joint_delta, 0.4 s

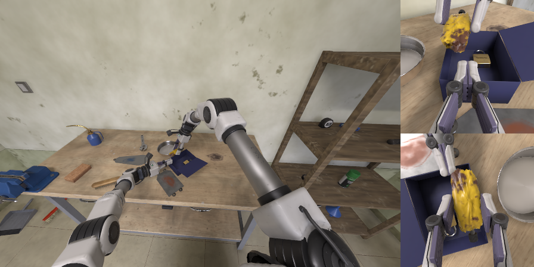R joints 114 12 60 27 -53 66, 717 -270 116, 13 42 -90, 99 -8 10, 35. L joints 73 -21 11 88 -59 65, 697 -210 70, 12 -98 -18, -99 -12 1, 0. Torso joints 725. Camera 129 -51 675, 68 -45 -58, -56 -83 0

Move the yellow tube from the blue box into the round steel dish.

R451471404537547676496 L494500491491501509500
